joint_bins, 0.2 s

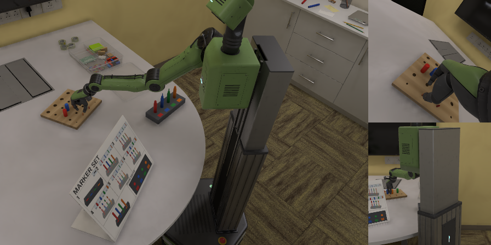R joints 37 13 48 -50 18, 671 -322 60, 0 0 -100, 93 -38 0, 12, tips 15 27 125, 15 66 126, 7 43 74, -10 40 66. Torso joints 759. Base. Camera 381 974 1247, -14 -70 -70, -99 12 8

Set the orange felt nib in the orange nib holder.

128 128 128 128 128 33 128 128 128 128 128 128 128 128 128 128 128 128 128 128 128 128
